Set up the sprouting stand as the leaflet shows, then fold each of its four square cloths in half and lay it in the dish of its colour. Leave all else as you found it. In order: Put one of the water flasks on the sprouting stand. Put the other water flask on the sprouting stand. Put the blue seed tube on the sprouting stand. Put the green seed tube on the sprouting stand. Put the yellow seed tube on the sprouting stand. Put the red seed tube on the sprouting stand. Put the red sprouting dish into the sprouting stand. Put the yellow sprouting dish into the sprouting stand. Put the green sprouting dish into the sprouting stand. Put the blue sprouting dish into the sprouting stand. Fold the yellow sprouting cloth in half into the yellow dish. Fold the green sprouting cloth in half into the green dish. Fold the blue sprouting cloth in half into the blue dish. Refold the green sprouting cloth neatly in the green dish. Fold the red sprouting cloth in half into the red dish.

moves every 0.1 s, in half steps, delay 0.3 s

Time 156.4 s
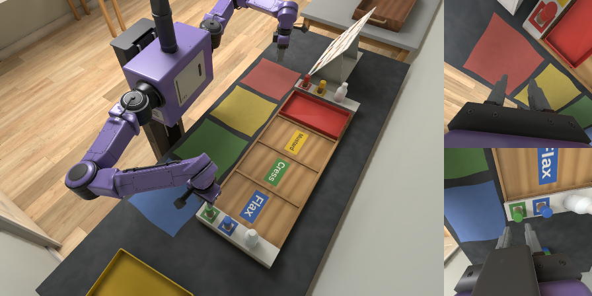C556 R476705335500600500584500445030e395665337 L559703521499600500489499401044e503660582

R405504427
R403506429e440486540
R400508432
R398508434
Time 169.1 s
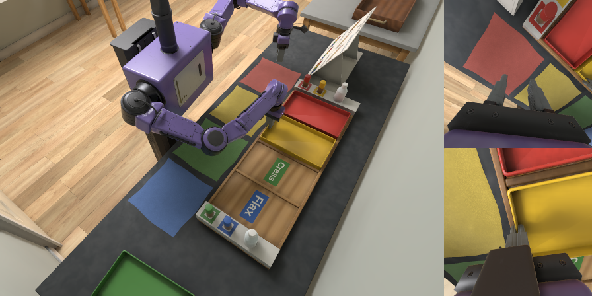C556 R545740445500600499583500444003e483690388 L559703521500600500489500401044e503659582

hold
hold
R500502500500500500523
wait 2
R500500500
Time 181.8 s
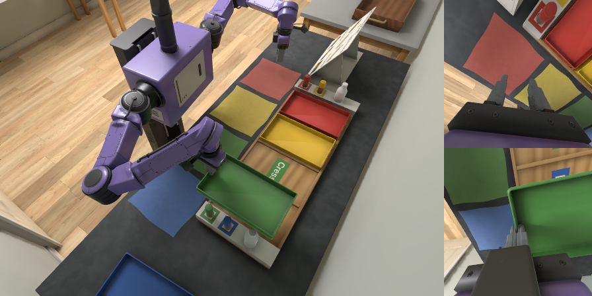C556 R483700365499600500583501444003e407668335 L559703521500600500489500401044e503659582

R565528575
R561536574
R561540574
R559544574e585530529
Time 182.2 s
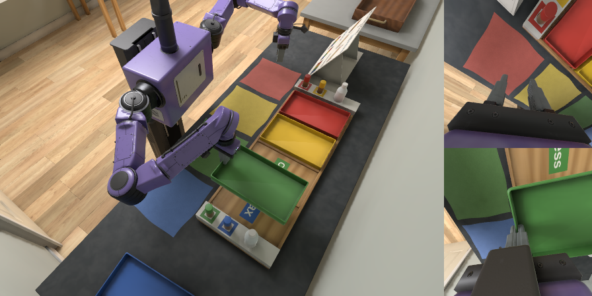C556 R495703377499600499582501443003e424669335 L559703521500600500489500401044e503659582

R557546573e579538531
R557548573
R557548573
R556550571
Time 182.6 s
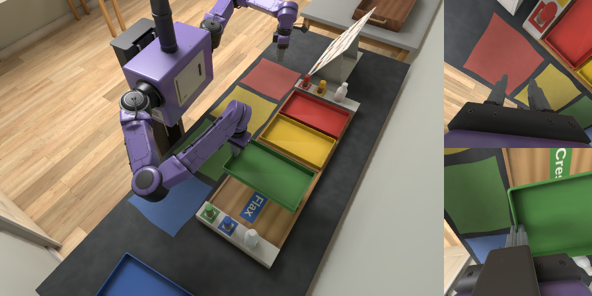C556 R505709389499600499582501443003e439673338 L559703521500600500489500401044e503659582

R550560563e557546544
R540570552e543556542
R526576536
R515574523
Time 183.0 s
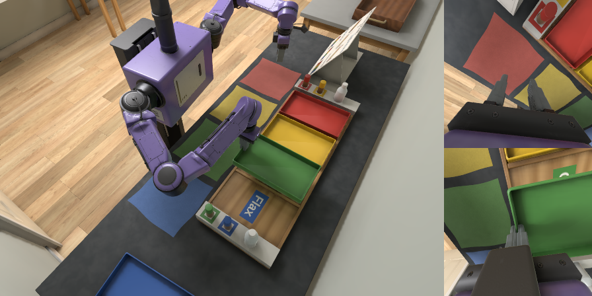C556 R514717401499600499582501443003e452678344 L559703521500600500489500401044e503659582

R508562510
R503546505
R501526502
hold
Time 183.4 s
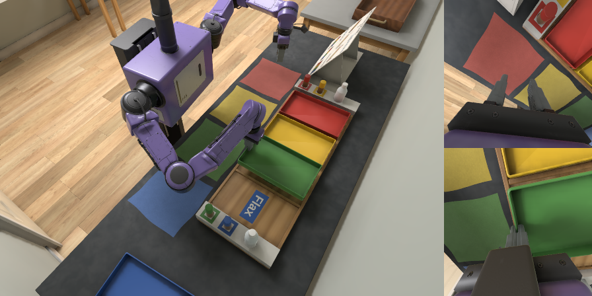C556 R518729407499600500582500443003e458687350 L559703521500600500489500401044e503659582

hold
hold
hold
R499500498
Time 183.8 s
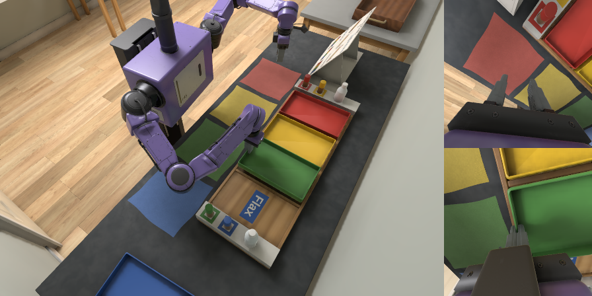C556 R519734408499600500582500443003e458690351 L559703521500600500489500401044e503659582

R499502498
R501506498499500498500e495512503
R500508500
R500512500
R501512498
R499514498
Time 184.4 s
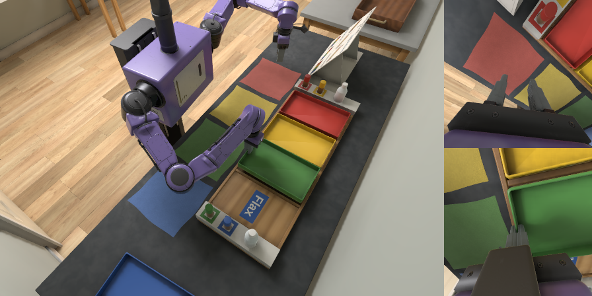C556 R518735407500600500582500443003e457691351 L559703521500600500489500401044e503659582

R499514498
R499514498
R501514498
R500512500
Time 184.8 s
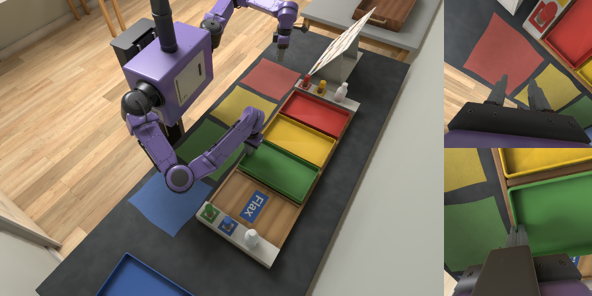C556 R518737407500600500582500443003e456693352 L559703521499600500489500401044e503659582

R500512500
R500510500
R501508498
hold
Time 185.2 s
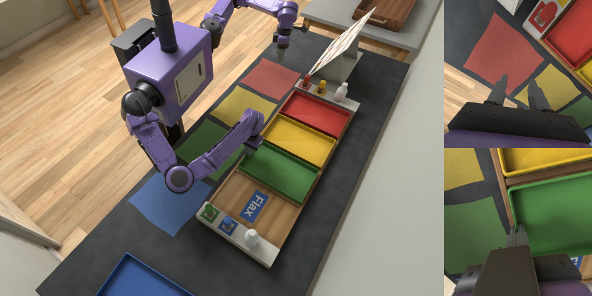C556 R518739407500600500582500443003e456694352 L559703521500600500489500401044e503659582

R498502499
hold
hold
R500502500500500500523
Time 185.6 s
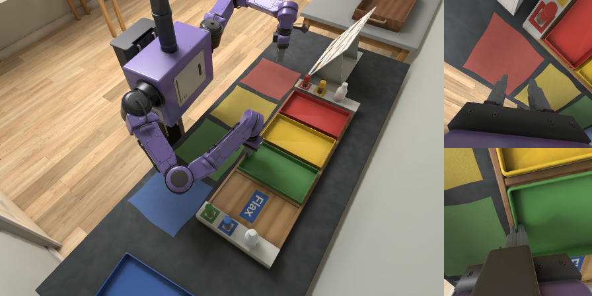C556 R518741407500600499583499444003e456694352 L559703521500600500489500401044e503659582

hold
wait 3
R500486500e501500498
R500468500
R500450500
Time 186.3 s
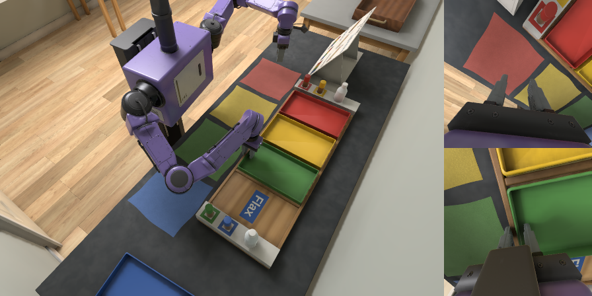C556 R518741407500600499583500444026e455695352 L559703521500600500489500401044e503659582

R500442500
R498448499
R498458499e507476496
R498472499
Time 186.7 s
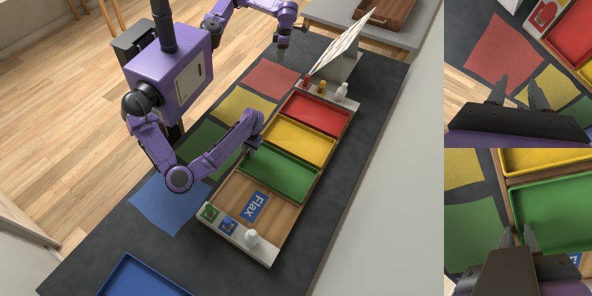C556 R518737407500600499582499443026e456693352 L559703521500600500489500401044e503659582

hold
hold
hold
R491492487
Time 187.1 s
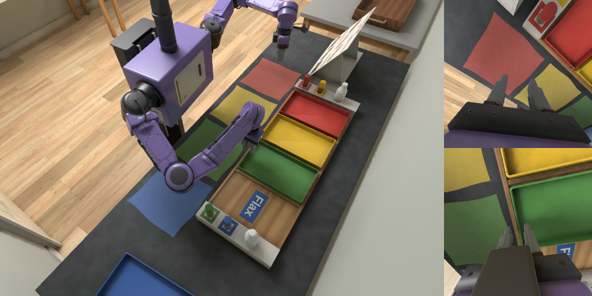C556 R518729407500600499583499444026e458688351 L559703521500600500489500401044e503659582

R479484472
R464474449502498501500
R450466433e433480455
R441460418502496501500e418478451
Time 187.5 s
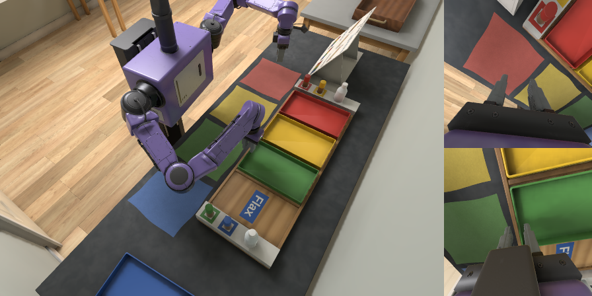C556 R518729407500600499583499444026e458688350 L559703521499600500489500401044e503659582

R433456410500496500503e407476453
R430454405e398468454
R428454404499496502500e393464459
R426456404e389464466
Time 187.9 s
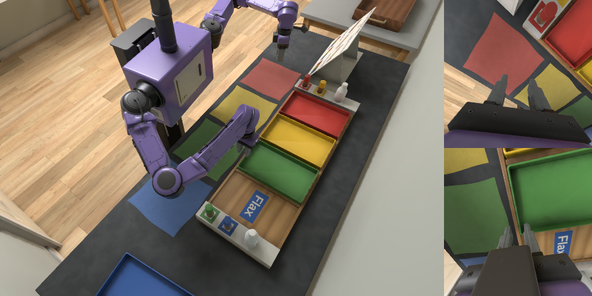C556 R511724397500600500583500444026e448684344 L559703521499600500489499401044e503659582

R424460405499496502500e386468476
R420466404
R418472404499496502500
R416478403
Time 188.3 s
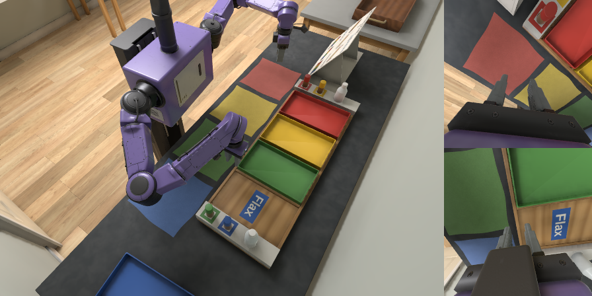C556 R500716382501600500584500446029e431679337 L559703521499600500489499401044e503659582

R414482405499496502500
R414486405
R411490406
R411496406499498502500
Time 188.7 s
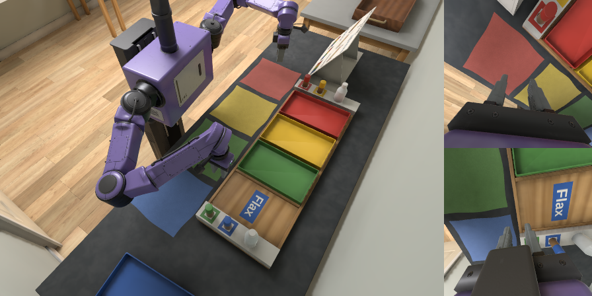C556 R487711367501600500585500448029e411674335 L559703521499600500489499401044e503659582

R411500406
R411502408500496500500
R411504408
R408504409500496500500
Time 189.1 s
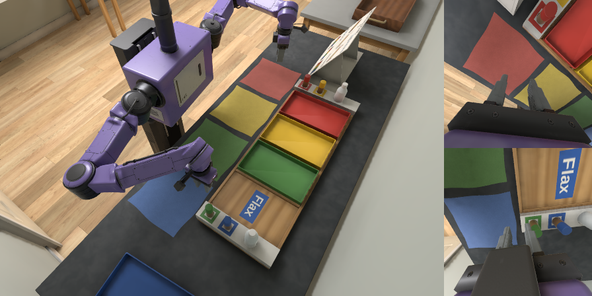C556 R473710351500600500586500449029e391666339 L559703521499600500489499401044e503659582

R408508409
R408510411
R408514411499498502500
R407516413
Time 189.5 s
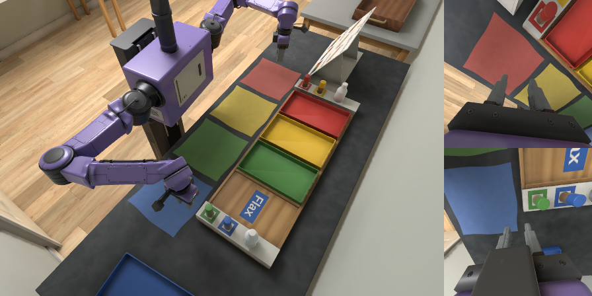C556 R459710337500600501587500451029e375659348 L559703521499600500489499401044e503659582

R405520415500496500500
R404524419
R403528420
R405532423
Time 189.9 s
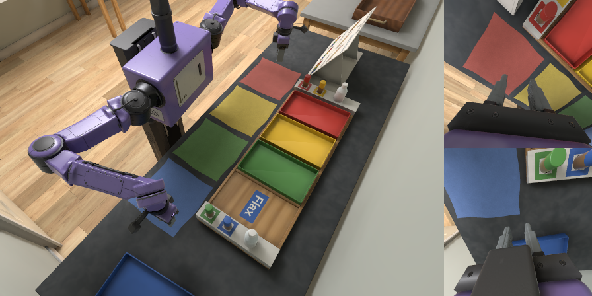C556 R444712322500600501588500452029e367656355 L559703521499600500489500401044e503659582

R404536425498500501500
R404542427
R403544429
R403546431
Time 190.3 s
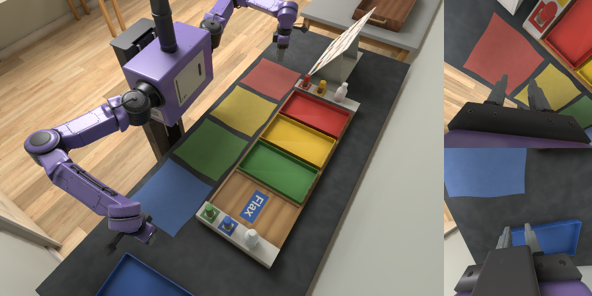C556 R428716309500600501588500453029e362657360 L559703521500600500489499401044e503659582

R404546431
R413544440
R425544449
R443536464
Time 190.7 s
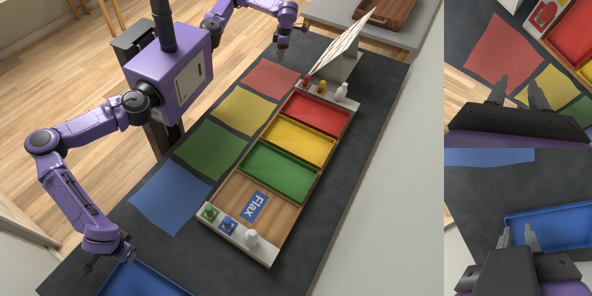C556 R413723297500600501588500453029e360659362 L559703521500600500489499401044e503659582

R461530475
R479518486
hold
hold
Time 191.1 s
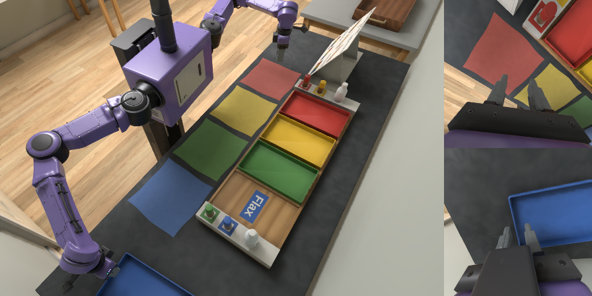C556 R400731289500600501588500453029e361661361 L559703521500600500489500401044e503659582

R500500500
hold
hold
R500512500500502500497
R500526500500502500495
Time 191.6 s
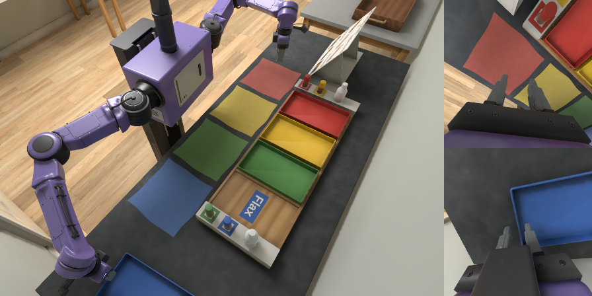C556 R397733287500600500588500453029e361661361 L559703521500600500489500401044e503659582

R500538500
R500540500500500500497
R500540500
R498540499
R498534501
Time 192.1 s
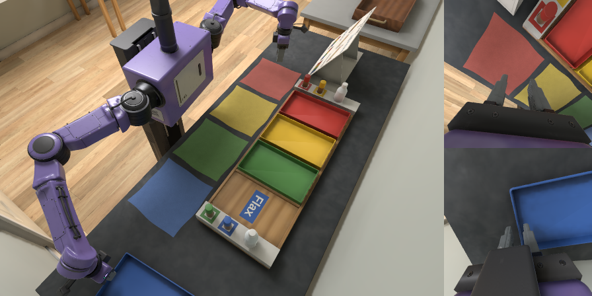C556 R397736287500600500588500452024e361662360 L559703521500600500489500401044e503659582

R499526502
R499516502
R500508500
hold
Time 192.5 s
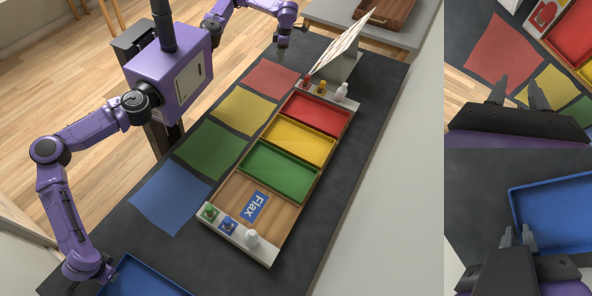C556 R397743287500600500588500452021e362663359 L559703521500600500489500401044e503659582

hold
hold
R500500500500500500479
hold
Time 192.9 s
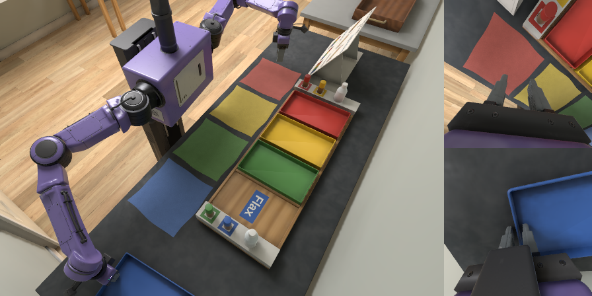C556 R397745287500600500588500452021e363663359 L559703521500600500489500401044e503659582

hold
hold
hold
hold
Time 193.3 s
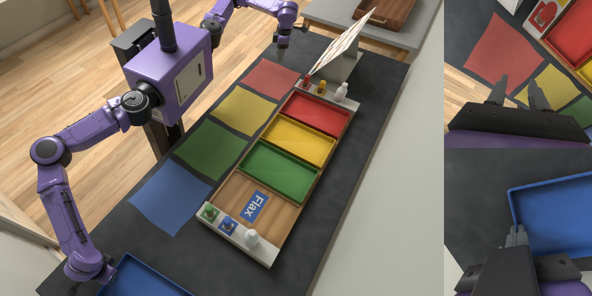C556 R397745287500600500588500452003e363663359 L559703521500600500489500401044e503659582

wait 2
R500486500
R500468500
R503444503
R511426507
R524418519
R538416529499502498500
R550420538
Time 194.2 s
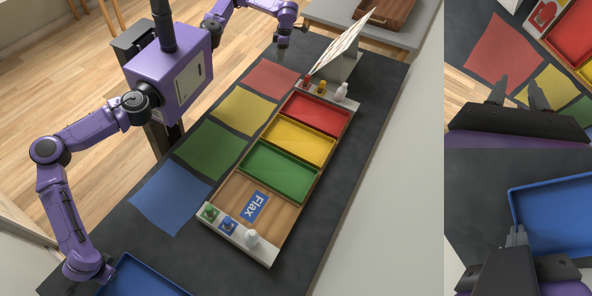C556 R396741287499600501588501452003e362662359 L559703521500600500489500401044e503659582

R557424544
R560426547500502500500
R562428547500504500500
R562428547
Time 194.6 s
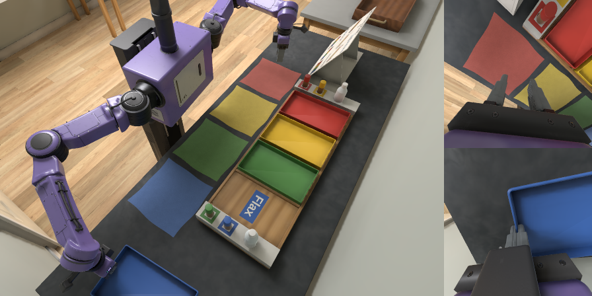C556 R401728291500600500587500452003e360660362 L559703521500600500489500401044e503659582

R562430547
R563430550501502498500e504476501
R567434553
R570442556501502498500
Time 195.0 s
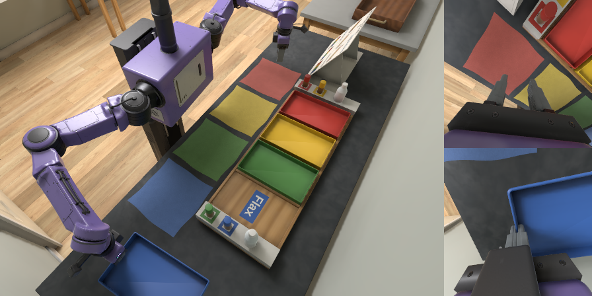C556 R411716298499600500587501450003e359657364 L559703521500600500489500401044e503659582

R573450559501502498500
R574462563
R576472566501502498500
R575482569
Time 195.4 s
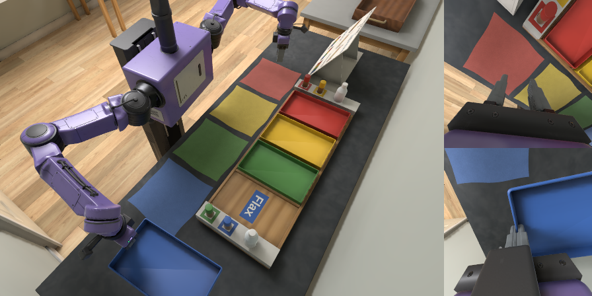C556 R421706306499600500586501449003e360653363 L559703521500600500489500401044e503659582

R576490572501502498500
R576494572
R576498572501502498500
R578498572
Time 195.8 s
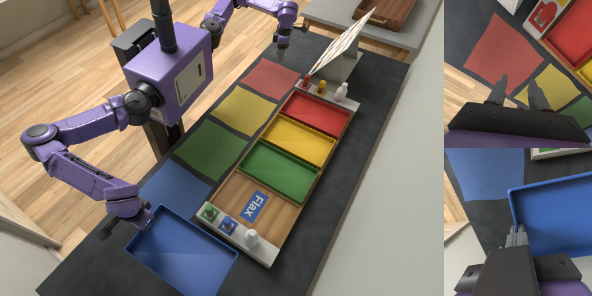C556 R433700316499600500585501448003e363651361 L559703521500600500489500401044e503659582

R578498572501502496500e538524458
R578498572e546538452
R576498572e555546448
R576498572501502498500e564546447
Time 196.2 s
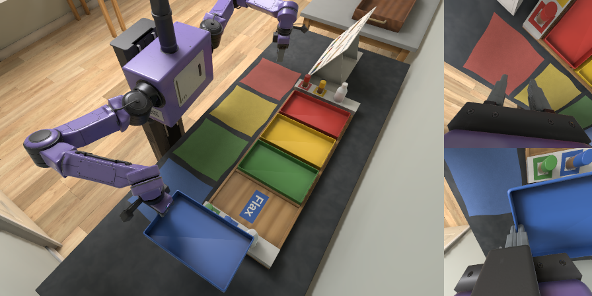C556 R445700328499600500585501447003e367652356 L559703521500600500489500401044e503659582

R576498572e575542445
R576498572
R578496572
R576498574499500498500
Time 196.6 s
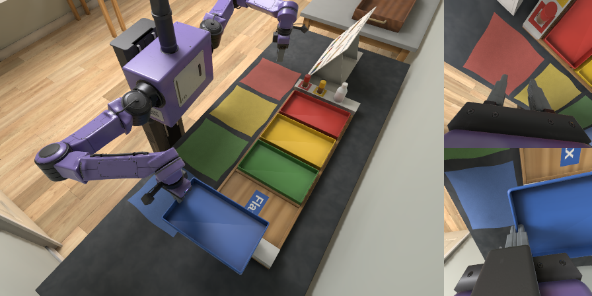C556 R458700340499600500584501446003e376658348 L559703521500600500489500401044e503659582

R576498572499502498500
R576498572
R576500572
R576506572501502498500
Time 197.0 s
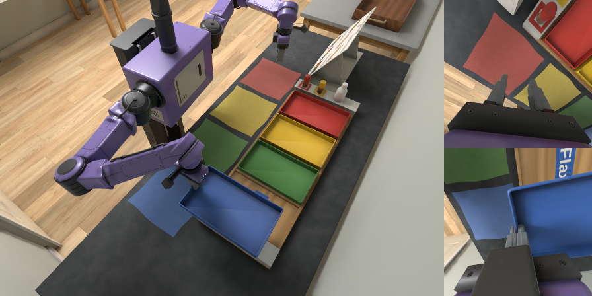C556 R470700351499600500584501445003e390664339 L559703521500600500489500401044e503659582

R575518569
R566540557e582530495
R553562543e562542502
R534584521e530552506
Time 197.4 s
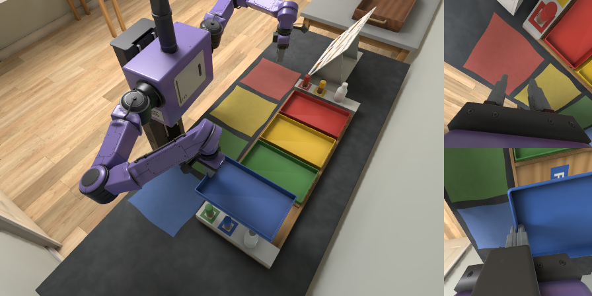C556 R482700363499600500583501444003e407668335 L559703521500600500489500401044e503659582

R517594505
R503602495
R498602491
R496594491
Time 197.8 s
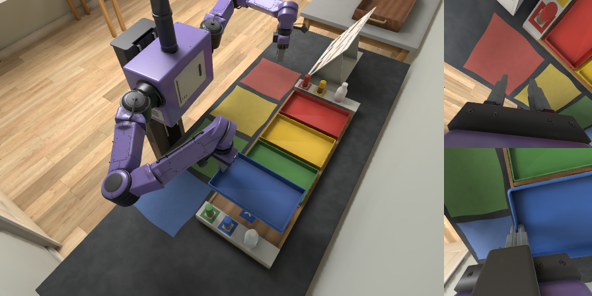C556 R492708371499600500582501443003e419673335 L559703521500600500489500401044e503659582

R496582493e480534507
R496564493
R495546495
R497526495
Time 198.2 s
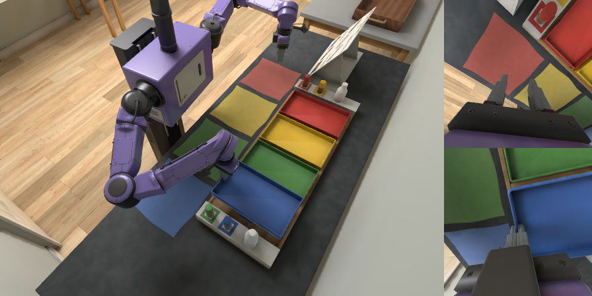C556 R493725370499600501583501443003e417680336 L559703521500600500489500401044e503659582

hold
hold
hold
hold
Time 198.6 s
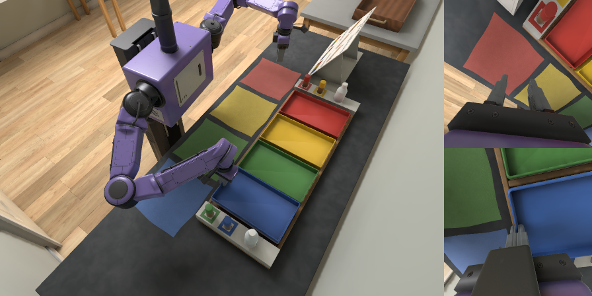C556 R492734369499600501583501444003e415684336 L559703521500600500489500401044e503659582

R500500500499500498500
R500502500
R500504500
R500508500
R500510500
R500512500
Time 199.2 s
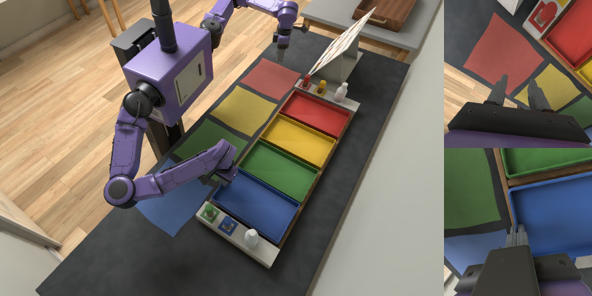C556 R492734369500600500583500443003e415684336 L559703521500600500489500401044e503659582

R502514501499500498500
R500514500
R500516500
R500514500
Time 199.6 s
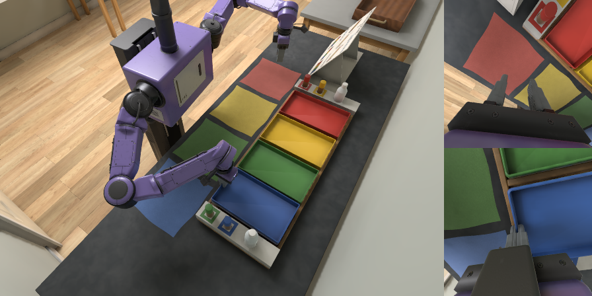C556 R492736369500600500582500443003e415684337 L559703521500600500489500401044e503659582

R501514498
R501512498
R500510500
R500506500
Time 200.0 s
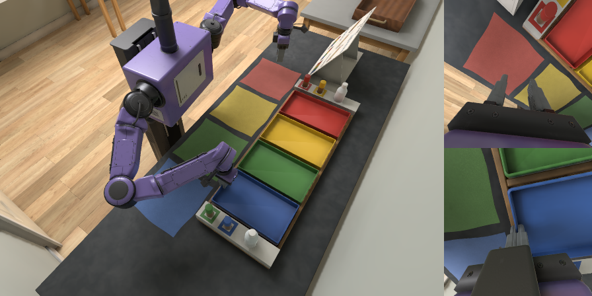C556 R492739369500600500583500444003e414685337 L559703521500600500489500401044e503659582

hold
hold
R500500500
hold
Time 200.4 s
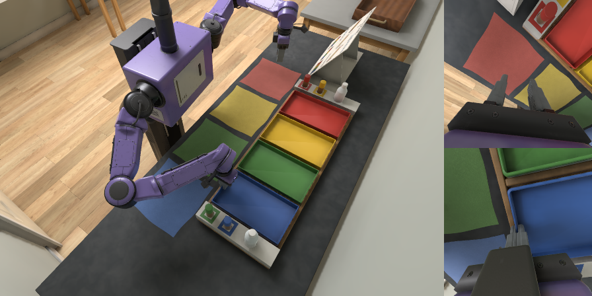C556 R492740369501600500583499444003e414686337 L559703521500600500489500401044e503659582

hold
R500500500500500500527
hold
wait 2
R500488500
